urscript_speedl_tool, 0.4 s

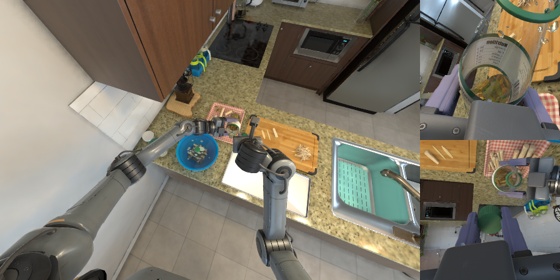R 142 523 279, 15 72 68, -99 12 9, 31. L 131 680 432, 92 31 24, -14 84 -53, 70. Base. Head 15 63. Camera 1813, 0 89 45, 100 0 0

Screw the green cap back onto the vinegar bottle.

speedl(in_tool([0.000, 0.000, 0.000, 0.00, 0.00, 0.00]), a=5) # right
rq_move(255) # right
speedl(in_tool([0.077, -0.033, 0.057, -0.18, 0.00, -0.29]), a=5) # left
rq_move(76) # left
set_base([0.000, 0.000, 0.000])
set_head([0.00, 0.00])
